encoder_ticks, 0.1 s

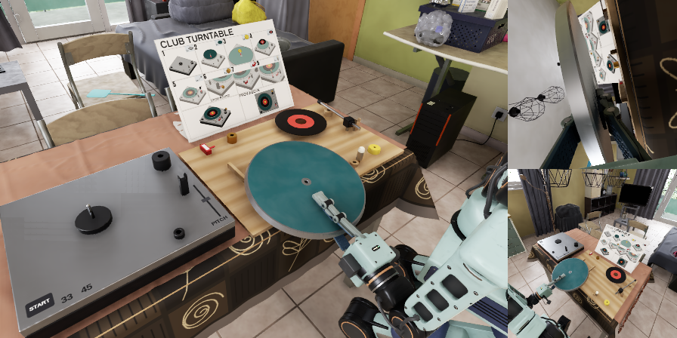R joints -92 53 -9 134 -78 93 96, 334 230 66, 95 -26 19, 19 -3 -98, 16. Torso joints 147. Base. Camera 92 715 583, 53 -57 -63, -72 -69 2
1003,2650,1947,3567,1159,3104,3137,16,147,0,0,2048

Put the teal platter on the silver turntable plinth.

1000,2639,1943,3573,1158,3113,3130,0,147,0,0,2048
